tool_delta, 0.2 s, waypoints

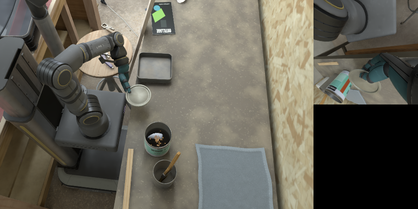R -86 932 535, 40 1 -92, 0 100 1, 0, tips 13 34 104, 18 45 105, 3 45 105. Camera 1015, 3 89 46, 100 -3 0

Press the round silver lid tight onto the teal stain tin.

R495444549501512500500t503524488i498483492m500492496
